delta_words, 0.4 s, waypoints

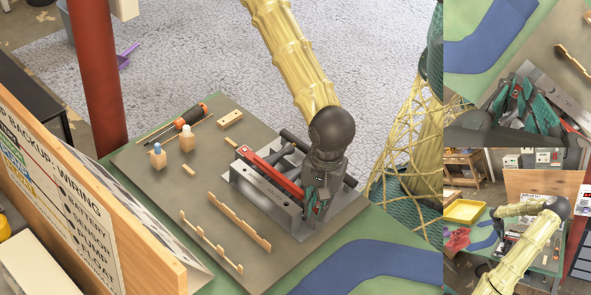R 216 1011 807, 1 100 1, -91 0 41, 16. Camera 1108, 1 72 70, 100 -1 0

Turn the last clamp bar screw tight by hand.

R right 7 down 1 ccw 46 open 1
